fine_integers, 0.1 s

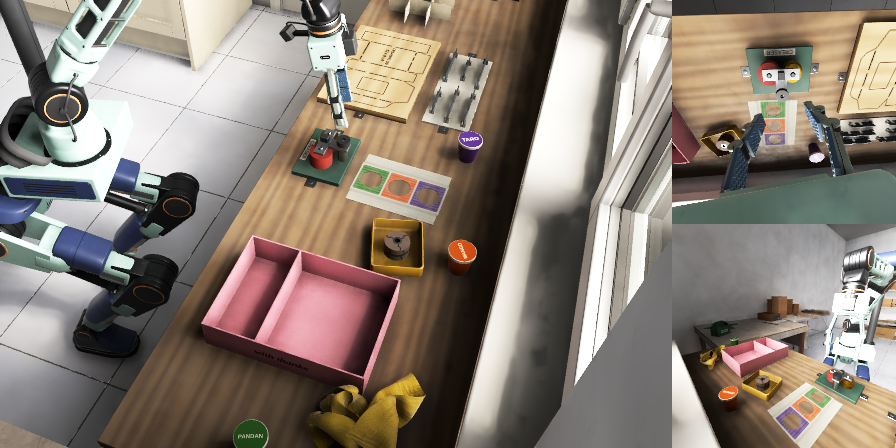R 635 -28 879, 20 -1 -98, 6 100 1, 70. Base. Camera 672 -1063 1732, -3 65 -76, 100 6 2
63515,-2790,87920,859,29401,-9,7012,0,0,0

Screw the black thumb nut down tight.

62815,-2797,90520,-1454,27349,-529,7009,-10,6,0
